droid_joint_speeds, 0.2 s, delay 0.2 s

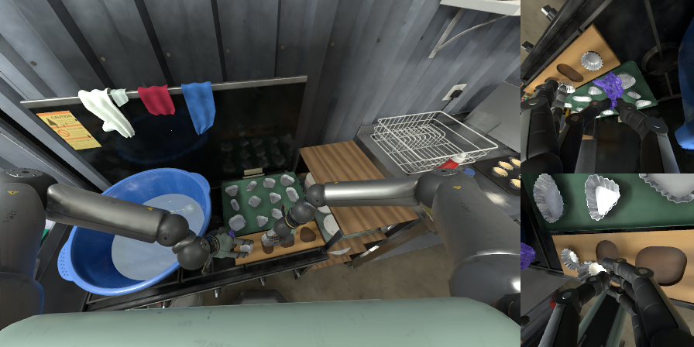R joints 68 38 -111 104 -41 -9 -133, 390 -66 772, -7 40 -91, 15 -90 -41, 0, tips 0 -7 144, 23 0 145, 0 9 147, -23 1 146. L joints 77 43 -124 136 -32 -59 32, 365 101 861, 44 -24 -86, 50 87 1, 0, tips 0 18 145, 23 -78 145, 0 1 145, -23 -77 146. Torso joints 797. Base. Head -2 50. Camera 132 -2 1519, 64 -2 -77, -3 -100 0

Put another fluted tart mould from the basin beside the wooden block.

[-0.11, -0.05, -0.04, -0.20, 0.11, 0.04, -0.14, 1.00, 0.000, 0.000, 0.000, 0.000, 0.000, 0.000, 0.000, 0.000, 0.000, 0.000, 0.000, 0.000, 0.00, 0.00, 0.00, 0.00, 0.00, 0.00, 0.00, 1.00, 0.000, 0.000, 0.000, 0.000, 0.000, 0.000, 0.000, 0.000, 0.000, 0.000, 0.000, 0.000, 0.000, 0.000, 0.000, 0.00, 0.00, 0.00]
